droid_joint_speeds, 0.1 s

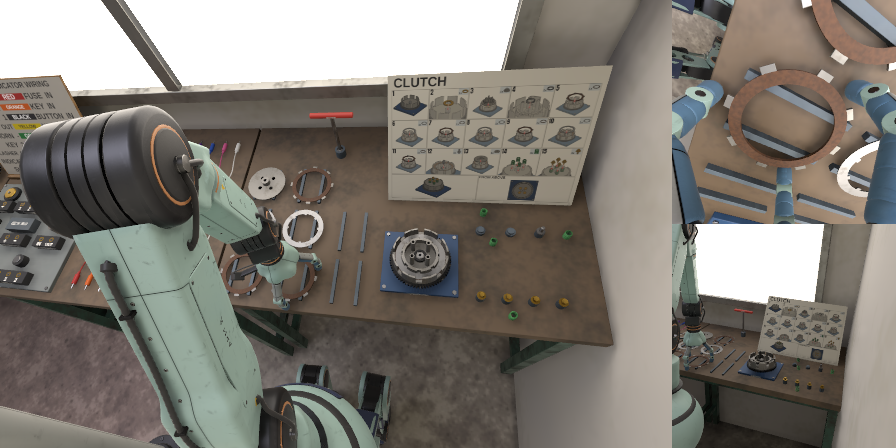R joints -15 18 139 -10 13 24, 280 82 14, 0 0 -100, 100 0 0, 119, tips 0 -68 147, 59 34 147, -58 34 147. Torso joints 236. Base. Camera 21 -212 810, 45 23 -87, 15 -97 -18

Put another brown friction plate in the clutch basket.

[0.00, 0.00, 0.00, -0.01, 0.00, 0.01, 0.21, 0.000, 0.084, 0.001, -0.052, -0.033, 0.001, 0.052, -0.033, 0.000, 0.000, 0.000, 0.000, 0.00]
